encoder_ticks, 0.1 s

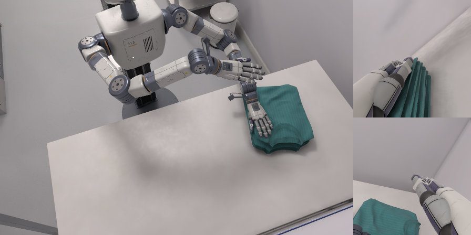R joints 100 -5 -69 67 86 -56 23, 543 262 384, -2 39 -92, 55 77 31, 30, tips 55 104 74, 27 144 97, 5 154 102, -18 145 97, -40 123 85. L joints 24 49 -27 86 46 -26 6, 673 359 8, 47 -8 -88, -86 19 -48, 29, tips 56 -104 75, 27 -142 98, 4 -152 103, -18 -144 98, -40 -123 85. Torso joints 638. Base. Camera 1057 -245 1333, -43 18 -89, 46 89 -4
3185,1994,1264,2807,3024,1411,2305,30,55,104,74,27,144,97,5,154,102,-18,145,97,-40,123,85,2324,2603,1741,3030,2575,1757,2117,29,56,-104,75,27,-142,98,4,-152,103,-18,-144,98,-40,-123,85,638,0,0,2048

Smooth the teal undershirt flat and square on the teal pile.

3186,1993,1264,2805,3024,1410,2304,29,56,104,74,26,143,97,5,153,102,-18,145,97,-40,123,85,2333,2608,1741,3037,2581,1734,2121,26,55,-104,75,27,-139,102,4,-151,104,-18,-145,98,-40,-123,85,638,0,0,2048
